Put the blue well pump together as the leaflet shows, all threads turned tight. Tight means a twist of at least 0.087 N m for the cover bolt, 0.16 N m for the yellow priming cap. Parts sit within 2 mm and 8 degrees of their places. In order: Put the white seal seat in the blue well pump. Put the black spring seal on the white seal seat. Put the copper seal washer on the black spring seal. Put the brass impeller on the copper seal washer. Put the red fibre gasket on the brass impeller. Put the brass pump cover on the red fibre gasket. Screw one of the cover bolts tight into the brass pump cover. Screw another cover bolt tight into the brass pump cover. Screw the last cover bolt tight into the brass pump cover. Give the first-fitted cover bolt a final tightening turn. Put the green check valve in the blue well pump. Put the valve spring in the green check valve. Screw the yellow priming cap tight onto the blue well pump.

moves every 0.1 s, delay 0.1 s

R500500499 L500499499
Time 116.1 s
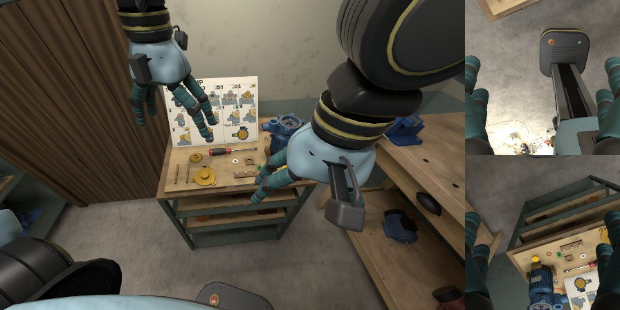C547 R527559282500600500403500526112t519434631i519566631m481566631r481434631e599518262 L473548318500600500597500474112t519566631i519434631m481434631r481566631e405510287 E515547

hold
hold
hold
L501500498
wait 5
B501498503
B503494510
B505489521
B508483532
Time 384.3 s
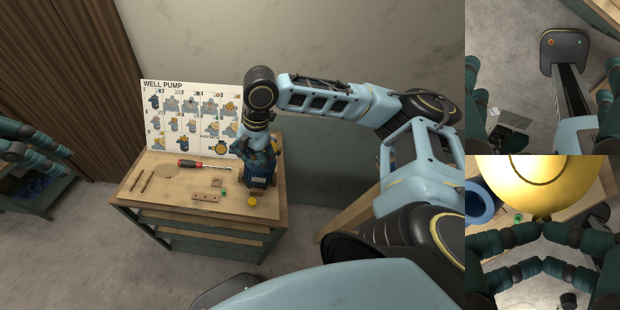C549 R514595329500600500564500423000t519491610i519508609m481507609r481493609e588550317 L424546281500600500591500541112t519566631i519434631m481434631r481566631e391509215 E476549

R496501511500578500500
R499500511500579500500
R502500511500579500500i500496498m500498499
R504500511501580500500
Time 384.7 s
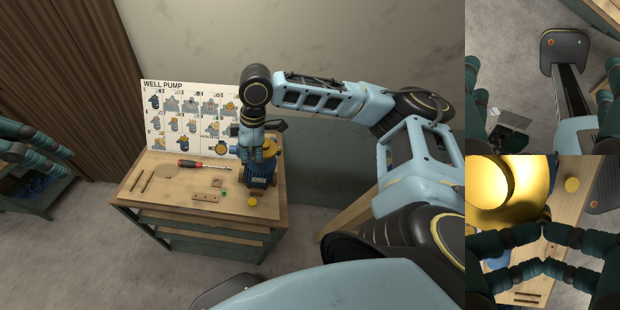C549 R513595333500600500485500401000t519491609i519508609m481507608r481494608e587550318 L424546281500600500591500541112t519566631i519434631m481434631r481566631e391509214 E476549

R507500510501580500500e503498498
R509500508501576500500i500495497m500497498r500503498e505498497
R508500505501556500500e505497497
Rt500505497i500493496m500495497r500504497
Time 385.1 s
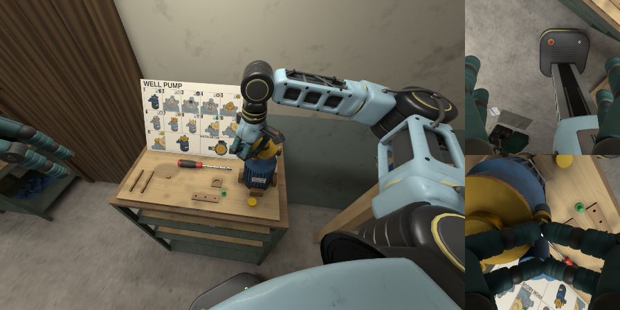C549 R514595336500600500419500442000t519491609i519508609m481506608r481494608e588549317 L424546281500600500591500541112t519566631i519434631m481434631r481566631e391509214 E476549

R503500500500514500500
Rt500506496i500492495m500494496r500505496
R501500498
Rt500506495i500491493m500494495r500506495
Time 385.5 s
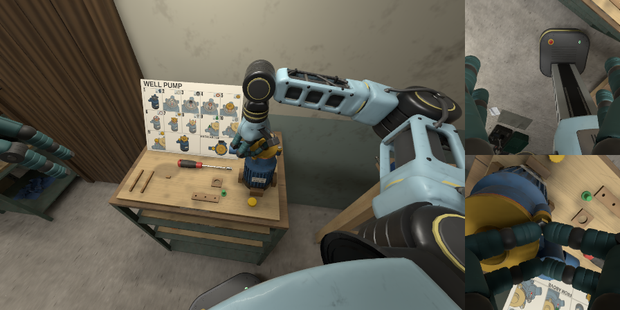C549 R515595336500600499412500452000t519492609i519508609m481505607r481494608e588549317 L424546281500600500591500541112t519566631i519434631m481434631r481566631e391509214 E476549

hold
Rt500505496i500493495m500495496r500505496
R500500498501498500500t500502499i500497498m500498499r500502499
R500500498501494500500t500499500i500501500m500501500r500499500
R497500496500474500500t500496500i500504500m500503500r500497500
R495500493500453500500t500494500i500506500m500505500r500495500
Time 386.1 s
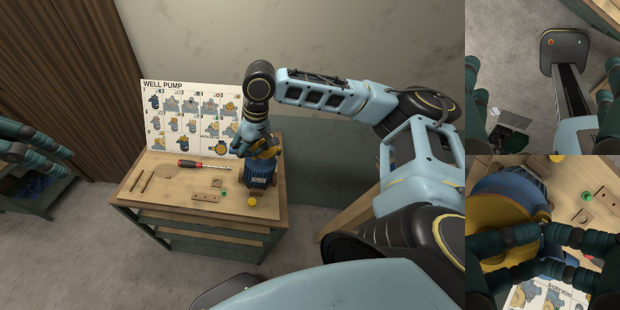C549 R515595336500600500414500449001t519491609i519508609m481507608r481493608e588549317 L424546281500600500591500541112t519566631i519434631m481434631r481566631e391509214 E476549

R493500491500436501500i500506500m500506500r500495500
R494499489500428501500t500498500i500503500m500505501r500495501
R496500488500425500500e498499501
R498499487500423500500m500502501
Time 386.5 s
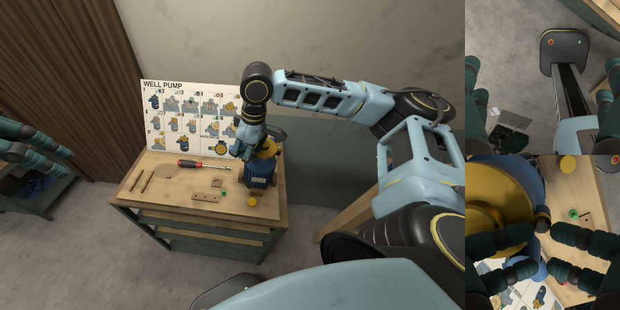C549 R513596334500600500462500407012t519486609i519514609m481512608r481487608e587550318 L424546281500600500591500541112t519566631i519434631m481434631r481566631e391509214 E476549

R501499487500423500500
R503500487500423500500
R506500487500423500500
R507500489500427500500
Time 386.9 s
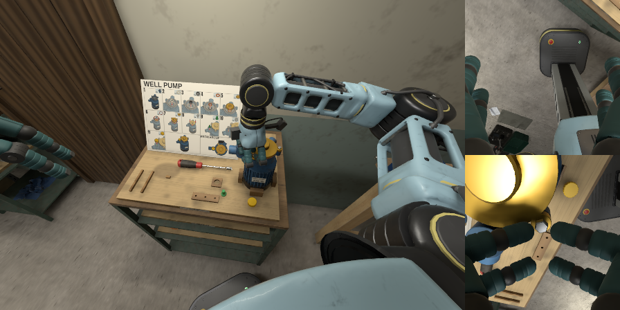C549 R513596330500600500543500410012t519486609i519514609m481513609r481486609e588551317 L424546281500600500591500541112t519566631i519434631m481434631r481566631e391509214 E476549

R506500492500446500500
R504499496500468500500
R502499498
hold
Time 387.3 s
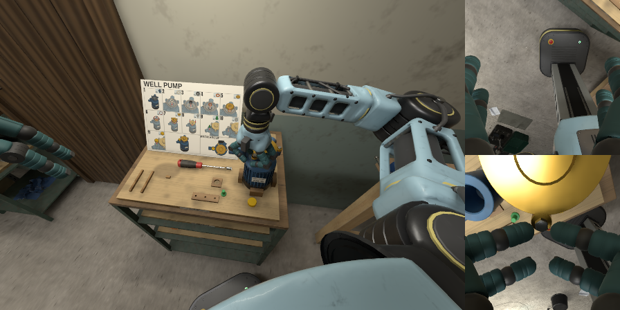C549 R515596328500600500584500446012t519486609i519514609m481514609r481486609e589551317 L424546281500600500591500541112t519566631i519434631m481434631r481566631e391509215 E476549

hold
hold
Rt500505500i500495500m500495500r500504500
R501500499500500500500
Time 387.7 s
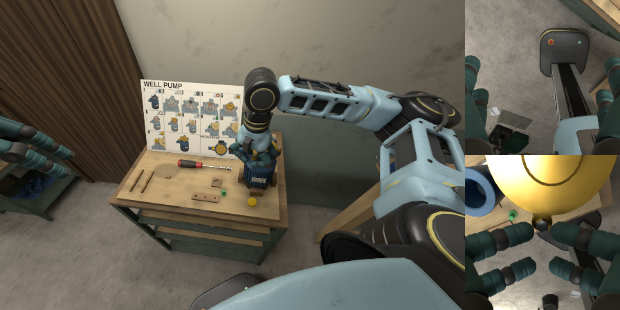C549 R515596328500600500586500448010t519487609i519513609m481513609r481487609e589551316 L424546281500600500591500541112t519566631i519434631m481434631r481566631e391509214 E476549

Rt500505500i500495500r500504500
R500499499500503500500t500505500i500495500m500495500r500504500e499496500
R497499501500523500500t500499500i500495500m500495500r500504500e497496502
R495500504500546500500t500499499i500501500r500504500
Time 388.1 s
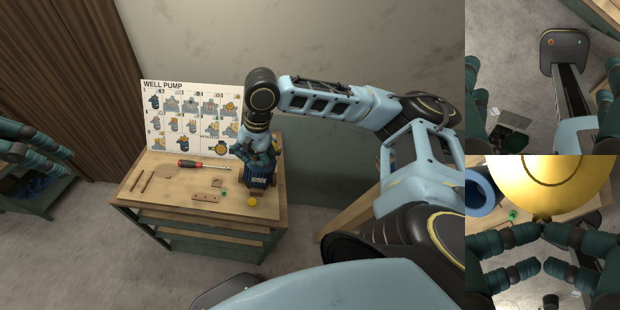C549 R515595328500600500583500444001t519491610i519508609m481507609r481492609e589551316 L424546281500600500591500541112t519566631i519434631m481434631r481566631e391509214 E476549

R494501507500564500500t500502499i500498499m500499500r500501500
R494500510500573500500t500505498i500496497m500497497r500503497
R496500511500576500500e495498503
R499501511500578500500e496497502
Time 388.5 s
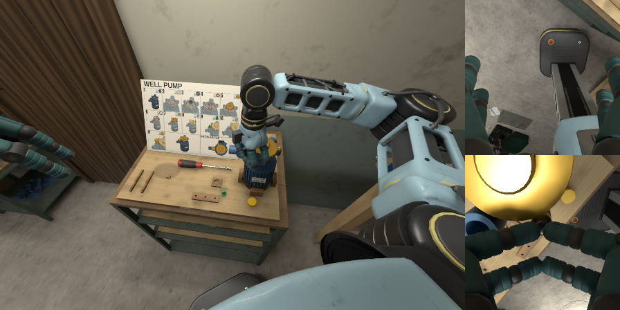C549 R513595330500600500535500406001t519491609i519509609m481506609r481493608e588550318 L424546281500600500591500541112t519566631i519434631m481434631r481566631e391509215 E476549

R502501511500578500500i500494496
R504500511501578500500t500505497m500497498r500504498
R507500510501578500500i500493495m500496497r500504497
R508500508501574500500
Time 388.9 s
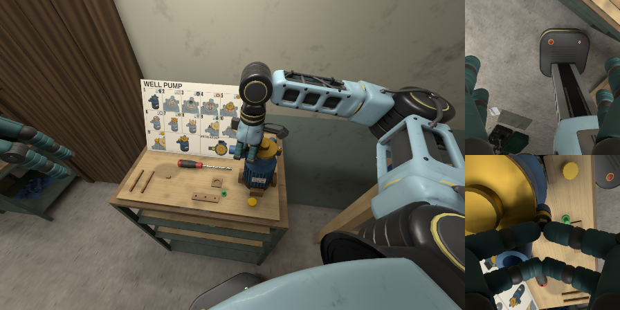C549 R513595335500600500445500417001t519491610i519509609m481505608r481493608e587550318 L424546281500600500591500541112t519566631i519434631m481434631r481566631e391509214 E476549

R507500505501555500500t500506496i500492494m500495496r500505496
hold
R503500500500514500500t500507495i500491493m500494495r500506495
hold
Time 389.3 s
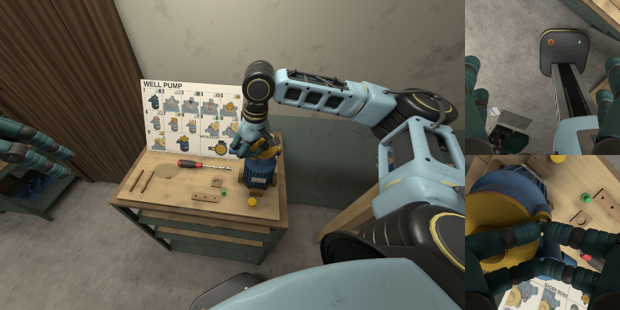C549 R515596336501600500413500451001t519491609i519509609m481505607r481494607e588550317 L424546281500600500591500541112t519566631i519434631m481434631r481566631e391509214 E476549

hold
hold
R500500498501499501500t500506496i500492495m500495497r500505497
R499500498501494501500t500502499i500497498m500498499r500502499
R497500496500475500500t500499500i500501500m500501500r500499500e498497501
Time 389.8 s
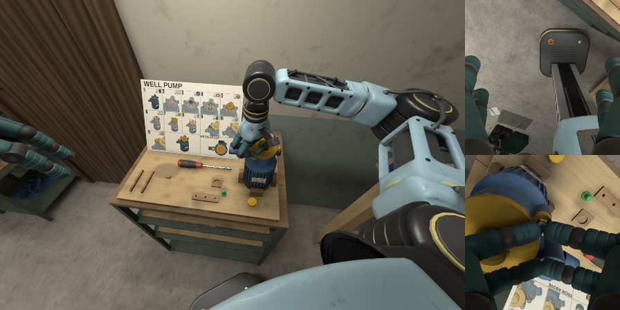C549 R515596336500600500412500452001t519491610i519509609m481505607r481494607e588550317 L424546281500600500591500541112t519566631i519434631m481434631r481566631e391509214 E476549

R495500493500453500500t500496500i500504500m500503500r500497500e494497503
R493500491500436500500t500494500i500506500m500505499r500495499e495498503
R494500489500427500500e497499502
R496500488500425500500t500498500m500505501r500496501
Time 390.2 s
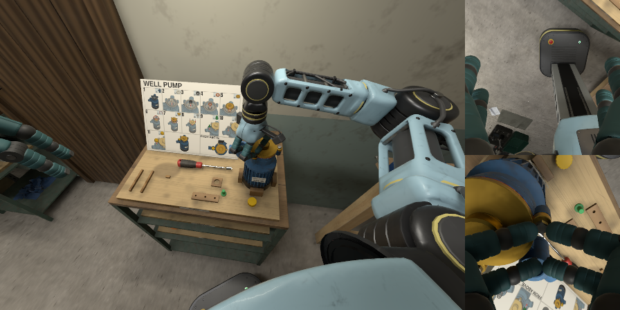C549 R513595335500600500445500417010t519487609i519513609m481509607r481490607e587549318 L424546281500600500591500541112t519566631i519434631m481434631r481566631e391509214 E476549

R499500487500423500500i500501500
R501499486500423500500m500503502r500498502
R503499487500423500500m500502501
R506500488500423500500
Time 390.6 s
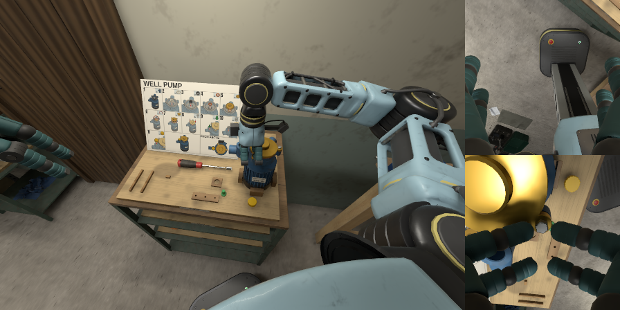C549 R513595331500600500524500403012t519486609i519514609m481513609r481487608e588550318 L424546281500600500591500541112t519566631i519434631m481434631r481566631e391509214 E476549

R507500490499427500500e506500496
R506500492499446500500
hold
hold
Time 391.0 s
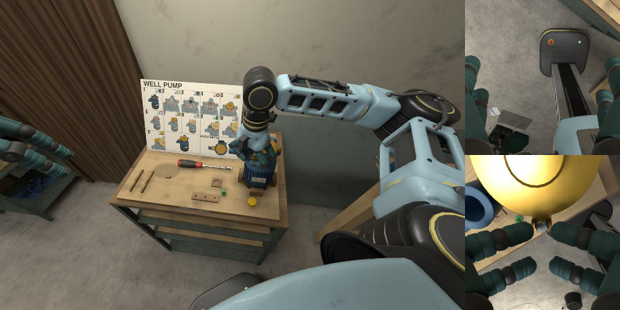C549 R514596328500600500582500442012t519486609i519514609m481514609r481487609e589550317 L424546281500600500591500541112t519566631i519434631m481434631r481566631e391509215 E476549

R501499499500495500500
hold
hold
hold
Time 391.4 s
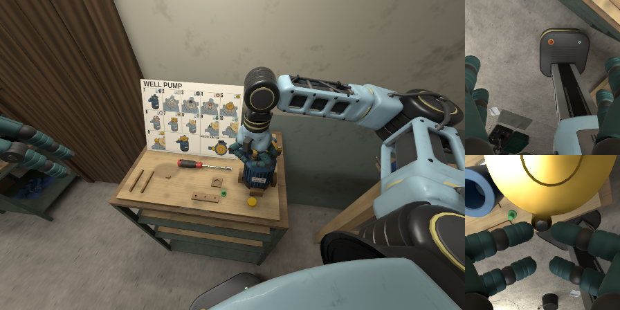C549 R515596328500600500586499448012t519486609i519514609m481514609r481487609e590550316 L424546281500600500591500541112t519566631i519434631m481434631r481566631e391509214 E476549

R502500498500488500500t500505500i500495500m500495500r500505500
R504500497500477500500
R504500497500476500500t500505500i500495500m500495500r500505500
R502499498500488500500t500505500i500495500m500495500r500505500
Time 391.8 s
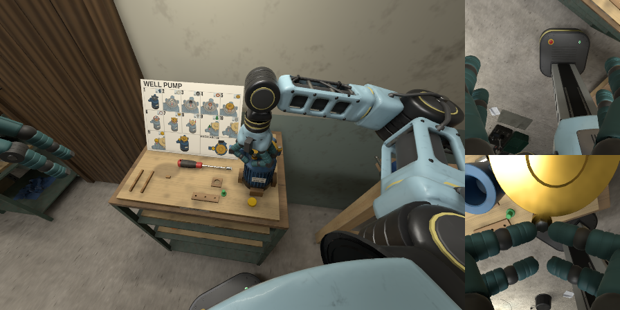C549 R515596328500600500592500460004t519490610i519510609m481510609r481490609e590551316 L424546281500600500591500541112t519566631i519434631m481434631r481566631e391509214 E476549

R498499500500514500500t500500499i500495500m500495500r500505500
R495500502500540500500t500501498i500498498m500499499r500501499
R493501505500559500500t500503497i500497496m500498497r500502497
R492501507501568500500i500497497e491498505
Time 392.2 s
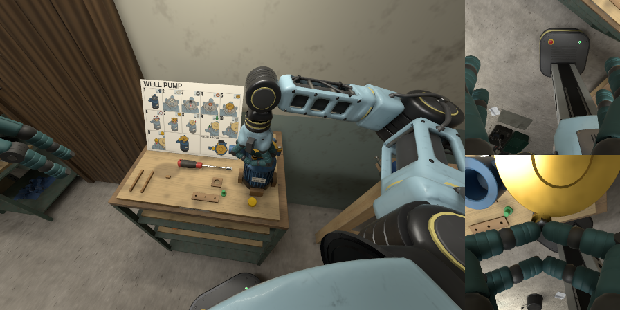C549 R515595328500600500584500446001t519491609i519508609m481507609r481493609e589551317 L424546281500600500591500541112t519566631i519434631m481434631r481566631e391509215 E476549

R493500509501571500500i500496497m500497497r500503497e494496504
R496500509501571500500t500504498i500495497m500496498r500504498
R498500510501572501500m500496498r500504498
R500500510500572500500i500494496m500495497r500505497
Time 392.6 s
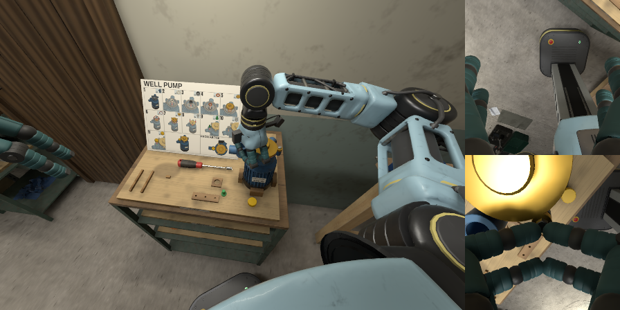C549 R513595331500600500525500403000t519491609i519508609m481506608r481494608e587550318 L424546281500600500591500541112t519566631i519434631m481434631r481566631e391509214 E476549

R502500510500572500500
R505500510500572500500t500505497i500493495m500495496r500505496e502499499
R507500509501572500500e503497498
R508500507501569500500t500506496i500491494m500493495r500507495
